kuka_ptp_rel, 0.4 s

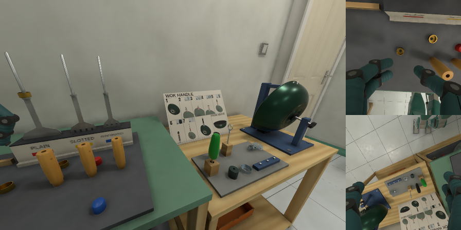R joints 120 90 -64 110 127 -115 -34, 328 -296 455, -1 0 -100, 0 100 0, 126, tips 0 -75 146, 12 74 147, -12 74 147. L joints 74 93 -70 112 -85 77 -32, 406 391 147, 0 1 -100, 37 -93 -1, 34, tips 0 26 146, 12 -25 147, -12 -25 147. Torso joints 471. Base. Camera 201 0 281, 94 0 -35, 0 -100 0

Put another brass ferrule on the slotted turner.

R: PTP_REL {A1 -0.13, A2 0.04, A3 -0.06, A4 0.06, A5 -0.03, A6 0.09, A7 -0.06}
L: PTP_REL {A1 -4.46, A2 -2.91, A3 -5.65, A4 -2.71, A5 -4.54, A6 -8.78, A7 -0.80}
L: GRIP(33.7)
